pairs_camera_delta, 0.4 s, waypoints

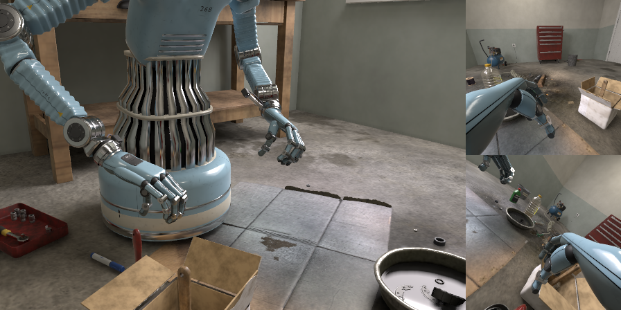R -165 129 884, 3 95 31, 95 7 -31, 62, tips 16 46 128, 25 124 127, 6 125 127, -11 125 122, -27 129 106. L 111 -1 1097, -47 88 -13, -63 -23 74, 64, tips 16 -47 128, 25 -128 127, 6 -128 127, -11 -129 122, -28 -131 106. Camera 682, 1 -95 -31

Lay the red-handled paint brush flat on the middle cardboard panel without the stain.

R: position x=-22 y=+0 z=+4 rotation rx=+0.2 ry=-15.3 rz=-6.2 grip=-11 thumb thumb_x=+0 thumb_y=+9 thumb_z=+0 index index_x=+0 index_y=-2 index_z=+0 middle middle_x=+0 middle_y=-3 middle_z=+0 ring ring_x=+0 ring_y=-2 ring_z=+0 little little_x=+0 little_y=-2 little_z=+0 | L: position x=-7 y=+12 z=+0 rotation rx=-11.1 ry=-5.8 rz=+12.6 grip=-5 thumb thumb_x=+0 thumb_y=-3 thumb_z=+0 index index_x=+0 index_y=+2 index_z=+0 middle middle_x=+0 middle_y=+1 middle_z=+0 ring ring_x=+0 ring_y=+0 ring_z=+0 little little_x=+0 little_y=-1 little_z=+0
